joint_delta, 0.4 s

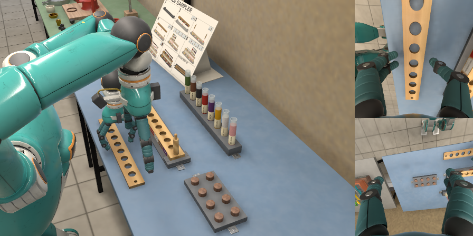R joints 38 147 11 107 -30 94 119, 327 -293 344, 0 0 -100, 0 100 0, 126, tips 0 -75 146, 12 74 147, -12 74 147. L joints 112 62 -84 137 -86 77 104, 323 108 37, -3 -1 -100, 100 9 -4, 65, tips 0 42 145, 12 -41 146, -12 -41 146. Torso joints 413. Base. Camera 219 -917 856, 24 78 -58, 95 -30 -1

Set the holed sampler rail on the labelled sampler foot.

R499500500499500500500500 L474484482495458492514475t500492500i500508500m500508500
